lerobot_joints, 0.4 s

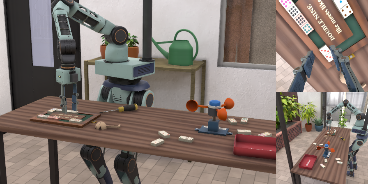R joints 23 58 56 98 -57 58 -28, 530 133 79, 0 -1 -100, -99 11 0, 46. Torso joints 387. Base. Camera 1741 1423 590, -78 -58 -24, -60 80 0
{"j1.pos": 22.9, "j2.pos": 58.5, "j3.pos": 55.9, "j4.pos": 97.8, "j5.pos": -57.4, "j6.pos": 57.5, "j7.pos": -28.5, "grip.pos": 33, "t1.pos": 387.2, "forward.pos": 0.0, "left.pos": 0.0, "turn_left.pos": 0.0}

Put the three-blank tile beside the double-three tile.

{"j1.pos": 10.8, "j2.pos": 57.4, "j3.pos": 53.6, "j4.pos": 96.2, "j5.pos": -55.0, "j6.pos": 56.5, "j7.pos": -6.0, "grip.pos": 33, "t1.pos": 385.9, "forward.pos": 0.0, "left.pos": 0.0, "turn_left.pos": 0.0}
